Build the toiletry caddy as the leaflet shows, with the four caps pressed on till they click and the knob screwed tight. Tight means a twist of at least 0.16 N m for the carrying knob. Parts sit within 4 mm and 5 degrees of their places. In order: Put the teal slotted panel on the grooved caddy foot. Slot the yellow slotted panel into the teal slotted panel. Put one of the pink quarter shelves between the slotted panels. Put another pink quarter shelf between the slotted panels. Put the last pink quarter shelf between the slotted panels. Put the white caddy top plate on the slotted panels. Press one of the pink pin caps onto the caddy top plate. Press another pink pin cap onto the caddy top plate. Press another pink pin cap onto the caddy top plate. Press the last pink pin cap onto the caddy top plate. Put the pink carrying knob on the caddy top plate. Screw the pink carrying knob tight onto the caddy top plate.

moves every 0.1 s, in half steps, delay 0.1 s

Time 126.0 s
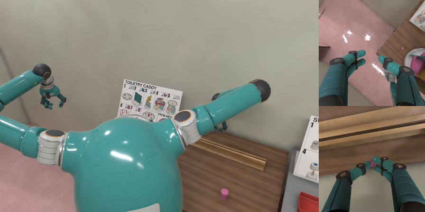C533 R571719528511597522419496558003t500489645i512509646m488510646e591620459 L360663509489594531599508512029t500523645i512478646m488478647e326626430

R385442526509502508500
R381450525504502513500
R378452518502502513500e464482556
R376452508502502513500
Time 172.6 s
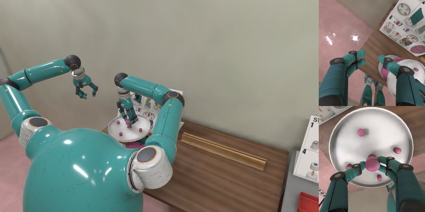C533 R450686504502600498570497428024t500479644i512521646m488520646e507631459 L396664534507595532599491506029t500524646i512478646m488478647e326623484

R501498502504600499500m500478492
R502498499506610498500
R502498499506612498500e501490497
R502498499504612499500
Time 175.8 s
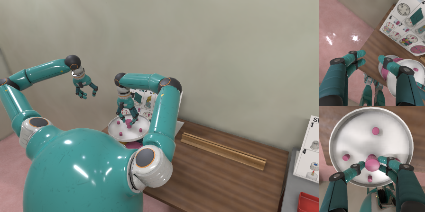C533 R450686504502600499594498466030t500476645i512523646m488523646e504614456 L396664534507595532599491506029t500524646i512478646m488478647e326623484

Rm500501499
hold
R499500498498476501500
R499500498496432501500t500499500i500501500m500501500
R500500500496400501500t500498500i500502500m500502501
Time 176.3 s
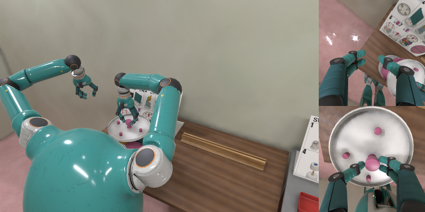C533 R450686504502600498598498479031t500475645i512523646m488524646e504615456 L396664534507595532599491506029t500524646i512478646m488478647e326624484

R502500499496388501500e505514502
R502500499497388503500
R499500498497390503500
R499500498496390501500i500501500e503514501
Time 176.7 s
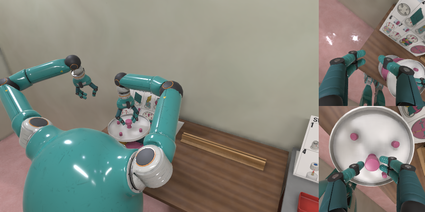C533 R450686504502600498582500557035t500473645i512525646m488525646e505618457 L396664534507595532599491506029t500524646i512478646m488478647e326623484

R502500499496388501500
R502500499496388501500
R500502500496388501500e503510501
R500500500497390503500
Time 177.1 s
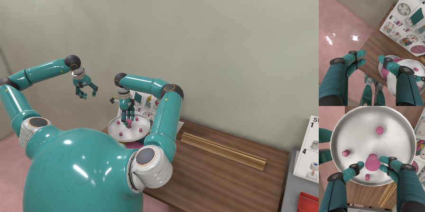C533 R451686503503600498513502599035t500473645i512526646m488525646e506622457 L396664534506595532599491506029t500524646i512478646m488478647e326623484

R500500500497390503500
R502500499496390501500e503510501
R502500499496388501500
R501500502496388501500
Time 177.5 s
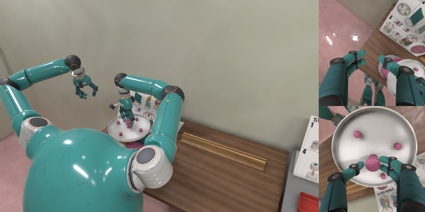C533 R451686503503600498435503576035t500473645i512526646m488525646e507624458 L396664534507595532599491506029t500524646i512478646m488478647e326623484

R501502502496390501500e500508500
R501500502496388501500
R501498502496388501500
R498502501494390502500
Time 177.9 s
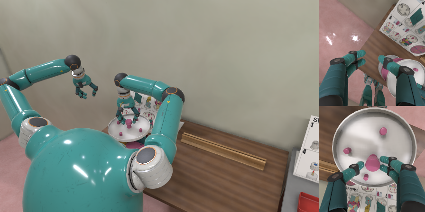C533 R451686504503600499400503503035t500473645i512526646m488525646e507626458 L396664534507595532599491506029t500524646i512478646m488478647e326623483

R498500501497388503500e503504501
R501500502497388503500
R501498502496388501500
R498500501496390501500
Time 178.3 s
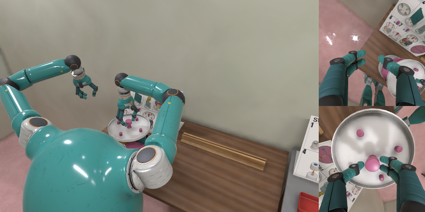C533 R451686504503600499430501428035t500473645i512526646m488525646e508628458 L396664534506595532599491506029t500524646i512478646m488478647e326623484

R497500499497390503500e500504500
R500500500497388503500
R500500500496388501500
R500502500496388501500
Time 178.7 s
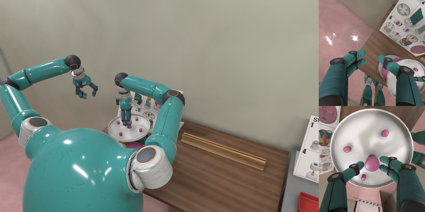C533 R451686504502600499506499400035t500473645i512526646m488525646e508630458 L396664534507595532599491506029t500524646i512478646m488478647e326623483

R498500501497390503500e501500502
R497500499499414503500
R499500498498456501500
hold
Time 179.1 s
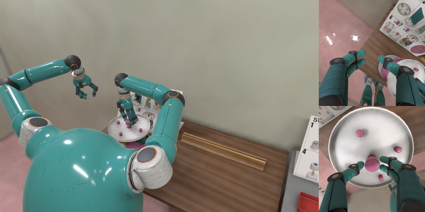C533 R450686504502600499568498427035t500473645i512526646m488525646e507631459 L396664534506595532599491506029t500524646i512478646m488478647e326623484

R500500500500500500500
hold
hold
Rt500504500i500496500m500495500
hold
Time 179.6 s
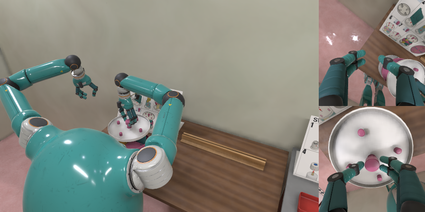C533 R450686504502600498570498428035t500473645i512526646m488525646e507631458 L396664534507595532599491506029t500524646i512478646m488478647e326623484

Ri500496500m500495500
Rt500499500i500496500m500497500
Rt500504499i500497499m500496499
Rt500513496i500491498m500490497
Rt500522492i500486495m500485494
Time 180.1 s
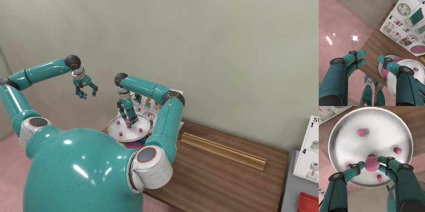C533 R450686504502600498569497428029t500476645i512521646m488521647e507631458 L396664534507595532599491506029t500524646i512478646m488478647e326623484

Rt500521491i500485495m500484494
R500500500502524499500t500521491i500484494m500483494
R500498500502568499500i500484495
R501498502501600497500t500519493i500485495
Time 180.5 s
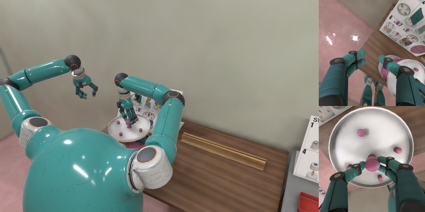C533 R450686504502600499565498424025t500479645i512521646m488520646e507631458 L396664534507595532599491506029t500524646i512478646m488478647e326623484

R501500502503610497500e497490499
R502500499503612497500
R502498499504612499500t500521491i500484494
R503500501504612499500e502492499
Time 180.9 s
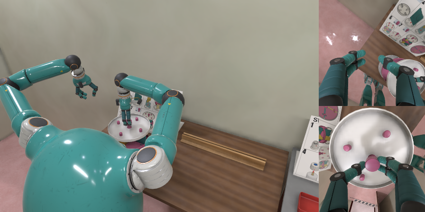C533 R451686504502600498492498400025t500478645i512520646m488520646e507630458 L396664534507595532599491506029t500524646i512478646m488478647e326623483

R503500501503612497500
R502498499503612497500
R502500499503612497500t500518493i500487496m500485495e499490498
R502500499503612497500m500486495
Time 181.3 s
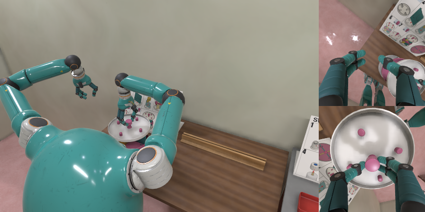C533 R451686504502600498421500439024t500478645i512520646m488520646e508629458 L396664534507595532599491506029t500524646i512478646m488478647e326623484

R499498498503610497500
R499500498503610497500e498490501
R499500498503612497500m500486496
R499500498503612497500
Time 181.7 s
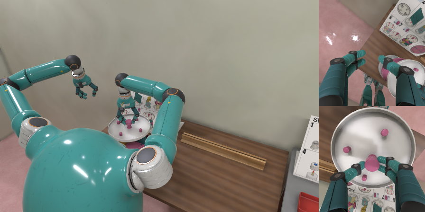C533 R451686504502600498402502518025t500478645i512520646m488519646e507626458 L396664534506595532599491506029t500524646i512478646m488478647e326623484

R499498498503612497500t500520492i500486496e495486498
R499500498503612497500t500523490i500484495m500483494
R498500501503612497500t500519492i500488496m500487495
R498500501501610497500t500520492i500487496m500486495e494486500
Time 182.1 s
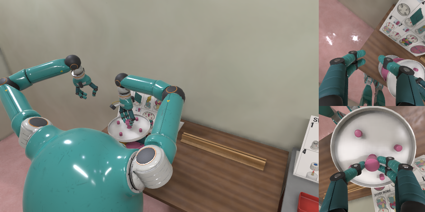C533 R451686504502600499447502585025t500478645i512520646m488519646e507624457 L396663534507594532599491506029t500524646i512478646m488478647e326623483

R498500501501612497500t500522491i500486495m500484495
R498498501503612497500t500524489i500484494m500483494
R497498499503612497500t500522491i500486496m500485495
R498500501502610499500t500524490i500484495m500483494e495484498
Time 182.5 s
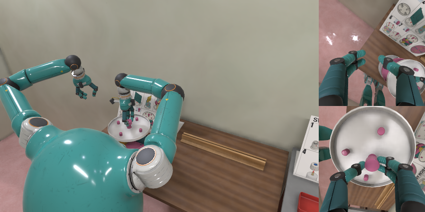C533 R451686504502600498527501596024t500478645i512520646m488519646e507622457 L397664534506595532599491506029t500524646i512478646m488478647e326623484

R498500501502612499500t500521491i500486495m500485494
R498498501503612497500t500520492i500487496m500486495
R499500503503612497500t500518493i500488496m500487496e492482497
R501500502504612499500t500520492i500486496m500485495
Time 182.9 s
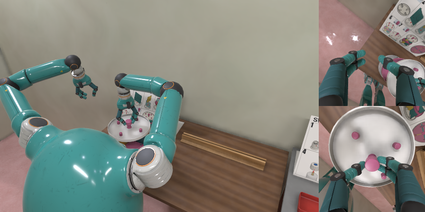C533 R450686504502600498590499545024t500478645i512520646m488520646e505619457 L396664534506595532599491506029t500524646i512478646m488478647e326623484

R501498502504612499500t500522491i500484495m500483494
R501498502501586497500t500512496i500492498m500491497
R501500502499542498500t500499500i500499500m500499500
R500500500500512500500t500498500i500501500m500501500
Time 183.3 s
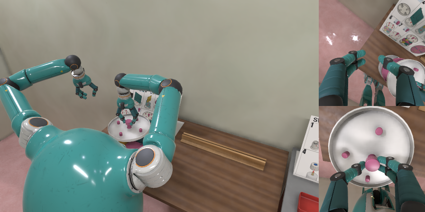C533 R450686504502600498596498471025t500478645i512520646m488520646e504616456 L396664534506595532599491506029t500524646i512478646m488478647e326623484

R500500500t500497500i500503500m500503500
Rt500497500i500503500m500503500
hold
Rt500499500
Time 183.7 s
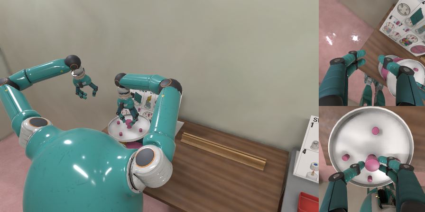C533 R450686504502600498594498465031t500475645i512523647m488523647e504615456 L396664534507595532599491506029t500524646i512478646m488478647e326623484

Ri500501500m500502500
R500500500500476500500i500502500m500502500e499496498
R500500500498434501500t500499500
R499500498496404501500
